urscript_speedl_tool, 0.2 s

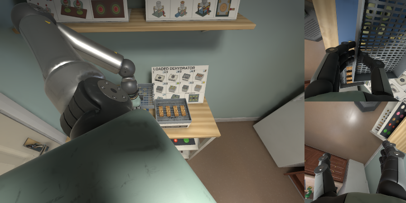R 515 324 -73, 0 100 0, -53 0 85, 126, tips 0 -75 145, 23 74 147, 0 74 147, -23 74 147. L -102 599 422, 0 98 19, -4 -19 98, 0, tips 0 9 144, 23 -6 146, 0 -7 146, -23 -7 146. Base. Head 58 52. Camera 783, 0 79 61, 100 0 0

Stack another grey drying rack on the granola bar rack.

speedl(in_tool([0.000, 0.000, 0.000, 0.00, 0.00, 0.00]), a=5) # right
rq_move(0) # right
set_thumb([0.000, 0.000, 0.000]) # right
set_index([0.000, 0.000, 0.000]) # right
set_middle([0.000, 0.000, 0.000]) # right
set_ring([0.000, 0.000, 0.000]) # right
speedl(in_tool([-0.224, -0.032, 0.002, 0.00, 0.00, 0.00]), a=5) # left
rq_move(255) # left
set_thumb([0.000, 0.000, 0.000]) # left
set_index([0.000, 0.000, 0.000]) # left
set_middle([0.000, 0.000, 0.000]) # left
set_ring([0.000, 0.000, 0.000]) # left
set_base([0.000, 0.000, 0.00])
set_head([0.00, 0.00])
